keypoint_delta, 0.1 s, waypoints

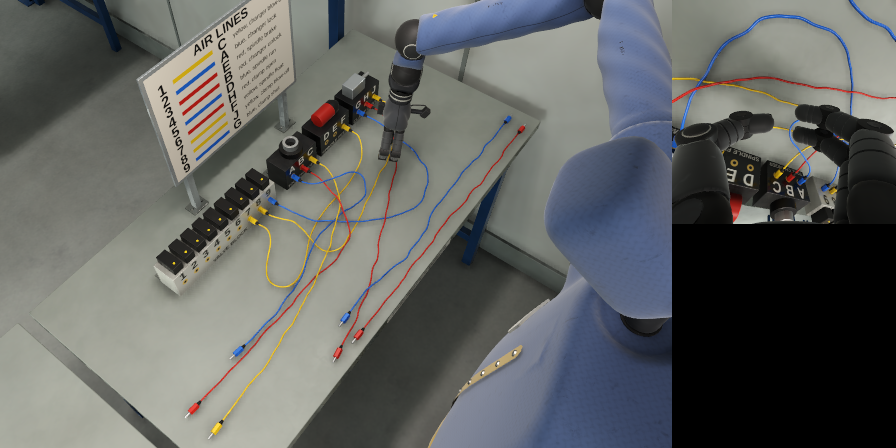R 141 1280 1101, -11 99 -11, -9 -12 -99, 23, tips 0 -23 158, 15 22 160, -15 22 160. Base. Camera 2230, 0 83 56, 100 0 0

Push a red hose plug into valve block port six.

R465499382500502503527503495t500499501i500500500m500500500 B500500500
